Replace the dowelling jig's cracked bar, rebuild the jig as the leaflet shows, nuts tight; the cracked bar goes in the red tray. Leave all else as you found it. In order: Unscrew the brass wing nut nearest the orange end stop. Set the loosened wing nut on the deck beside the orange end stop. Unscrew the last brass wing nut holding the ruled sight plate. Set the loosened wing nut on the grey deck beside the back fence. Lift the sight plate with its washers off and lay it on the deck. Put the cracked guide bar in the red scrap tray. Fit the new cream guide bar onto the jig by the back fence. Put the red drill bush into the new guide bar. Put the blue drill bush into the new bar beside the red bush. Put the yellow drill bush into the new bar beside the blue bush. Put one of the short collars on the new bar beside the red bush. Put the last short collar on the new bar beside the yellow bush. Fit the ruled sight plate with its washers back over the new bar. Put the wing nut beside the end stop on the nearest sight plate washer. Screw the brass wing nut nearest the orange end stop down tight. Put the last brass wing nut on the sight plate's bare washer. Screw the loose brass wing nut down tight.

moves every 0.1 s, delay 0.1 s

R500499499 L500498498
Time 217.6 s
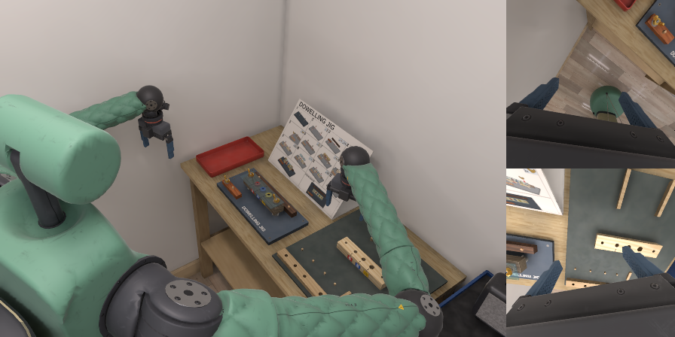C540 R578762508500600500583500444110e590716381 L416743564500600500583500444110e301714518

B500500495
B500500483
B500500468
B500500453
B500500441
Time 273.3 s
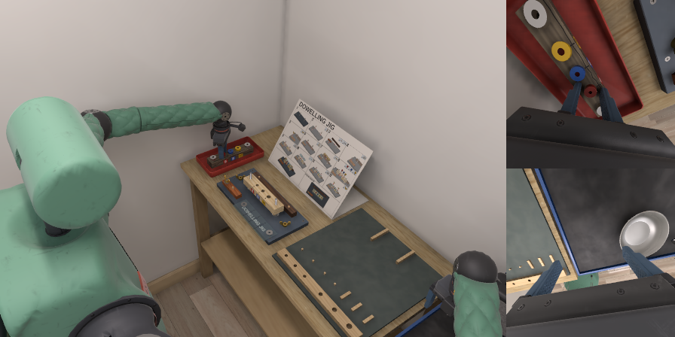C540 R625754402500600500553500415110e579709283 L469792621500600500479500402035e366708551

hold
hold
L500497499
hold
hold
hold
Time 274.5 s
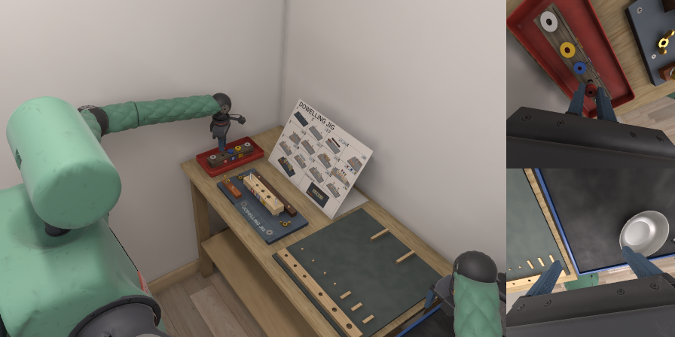C540 R625754402500600500553500415110e579709283 L470780620500600500479500402021e364703551

L521471466
L529480452e512502502
L533485447
L536487443499500500500
L535488444
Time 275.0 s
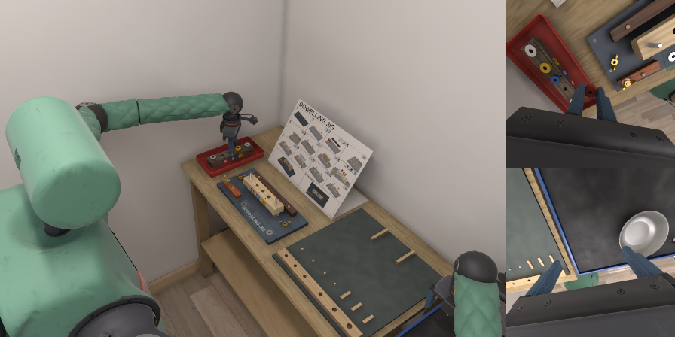C540 R625754401500600500553500415110e579709283 L485770597500600501479501402021e366702552

L535489443
L534493445
L534500445e532518499
L531507449
L521516466
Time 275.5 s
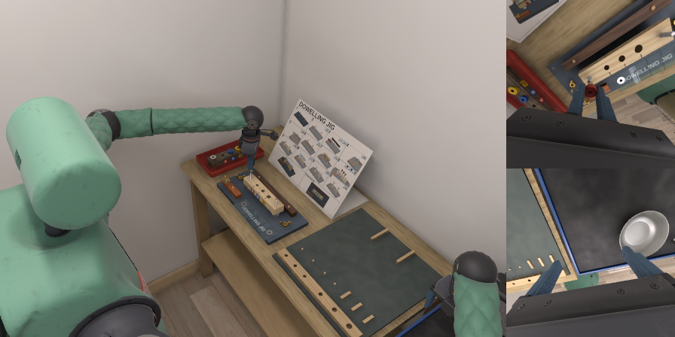C540 R625754402500600500553500415110e579709284 L501768570500600500479500402021e374708552

L511522481
L503516493
L499505498
hold
hold
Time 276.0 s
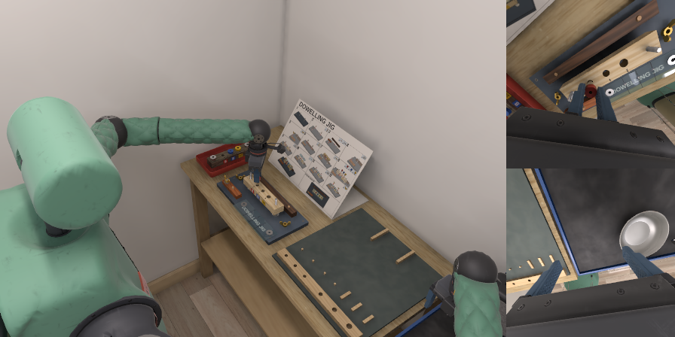C540 R625754402500600500553500415110e579709283 L506776563500600500479500402021e379713550

hold
L500499499
L499501500
L499503499
L499503499
L499503499
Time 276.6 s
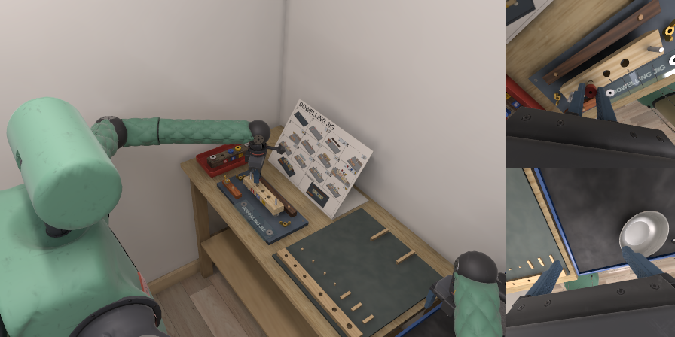C540 R625754402500600500553500415110e579709283 L506777563500600500479500402021e379714550

L499503499
L499504499
L499504499
L499504498
L499504498
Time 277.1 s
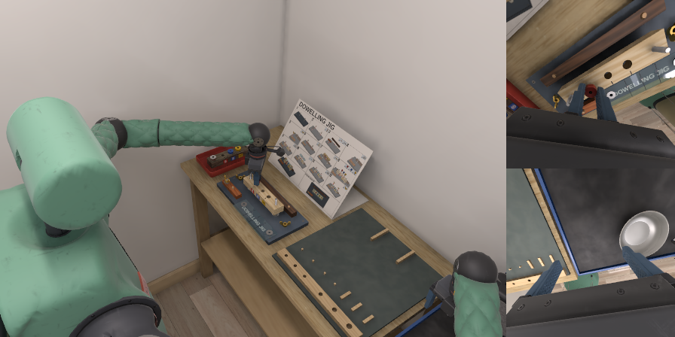C540 R625754402500600500553500415110e579709283 L506780564500600500479500402021e379715550

L499505499
L499505499
L499503499
L499501499
L499499498500500500513
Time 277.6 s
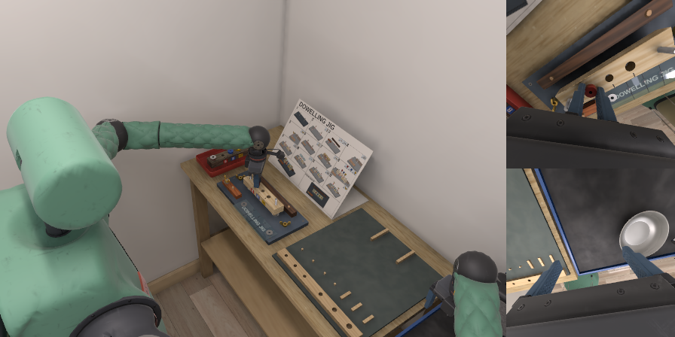C540 R625754402500600500553500415110e579709283 L506783564500600500479500402021e379716549

hold
hold
L500498499
hold
hold
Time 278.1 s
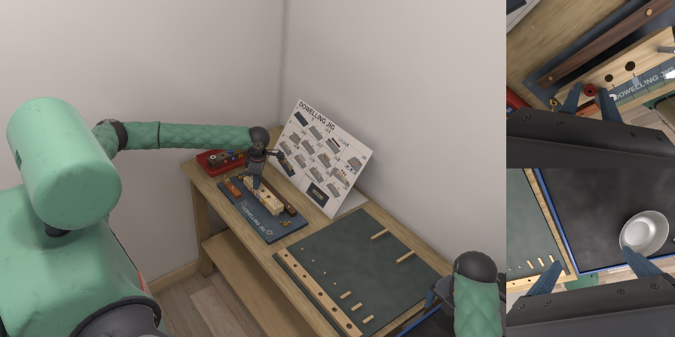C540 R625754402500600500553500415110e579709283 L506783563500600500479500402034e379716549

hold
L498484501
L496470505
L490469520
L483479535
L476490549
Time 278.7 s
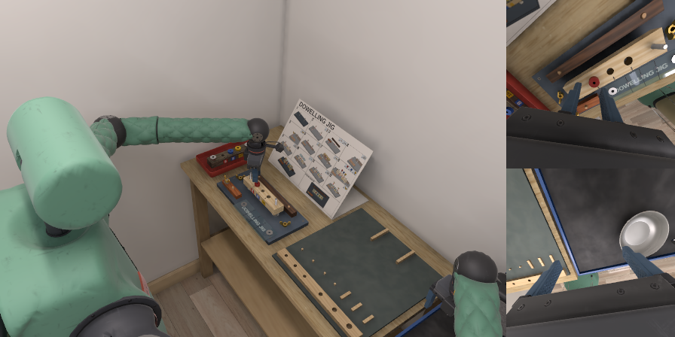C540 R625754401500600500553500415110e579709284 L503773569500600500479500402034e376711551

L475500553500500500503e497491503
L474507555
L473510556501500500505
L473513555
L474512553
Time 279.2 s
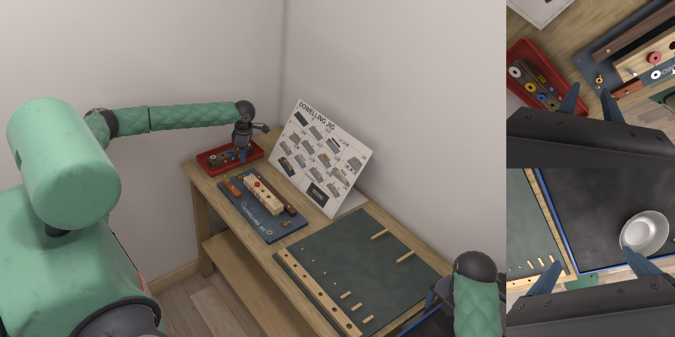C540 R625754402500600500553500415110e579710284 L491775596500600500479500402039e372707552

L475513553
L476513550501500500503
L480515539
L488515523
L494510510
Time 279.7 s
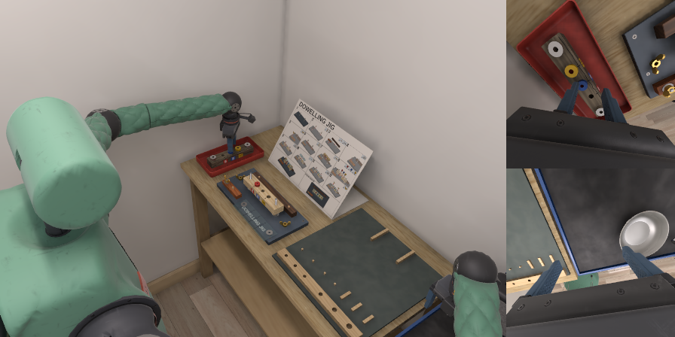C540 R625754402500600500553500415110e579709283 L479783623500600500479500402042e374708552

L498502502
hold
hold
L500505499500499500495
L500511499
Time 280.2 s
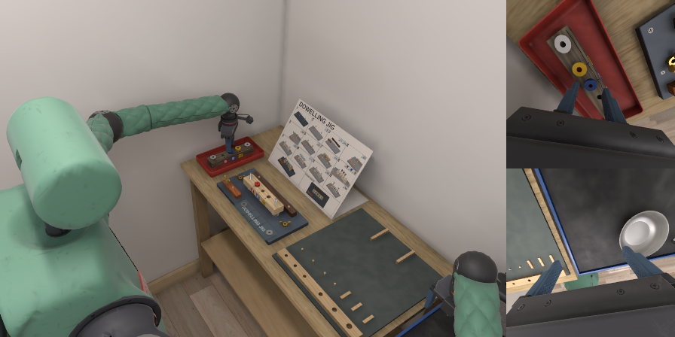C540 R625754401500600500553500415110e579709283 L477786626500600500479500402042e376710551

L500512499500500500500
L500508499
L500504498
hold
hold
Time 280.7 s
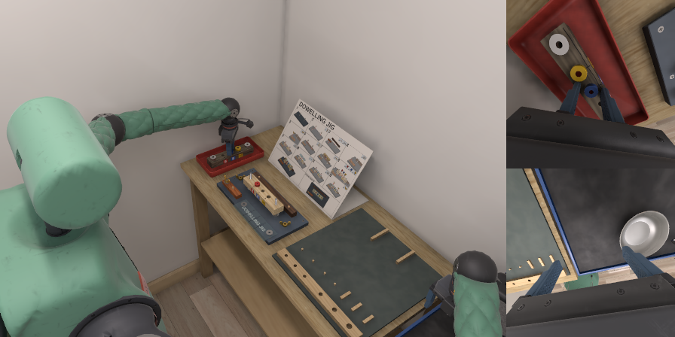C540 R625754402500600500553500415110e579709283 L477792626500600500479500402037e377712551

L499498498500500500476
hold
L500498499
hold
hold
